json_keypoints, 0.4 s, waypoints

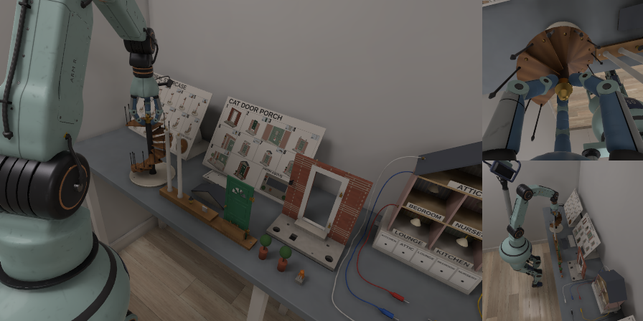R 382 246 1029, 1 0 -100, -67 -74 0, 19, tips 0 -16 146, 16 9 146, -15 9 147. Base. Camera -146 -475 1418, 72 45 -52, 58 -81 10
{"arm": {"points": [381.0, 245.8, 1149.1, 394.8, 260.0, 1029.1, 368.5, 231.2, 1029.0], "thumb": [0.0, -15.8, 146.4], "index": [16.4, 9.3, 146.4], "middle": [-15.3, 8.9, 146.8]}, "base": [0.0, 0.0, 0.000]}

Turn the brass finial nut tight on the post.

{"arm": {"points": [382.4, 245.5, 1149.0, 397.4, 261.4, 1029.1, 368.0, 229.4, 1029.0], "thumb": [0.0, -18.9, 146.4], "index": [19.9, 10.5, 146.5], "middle": [-18.6, 10.3, 147.1]}}
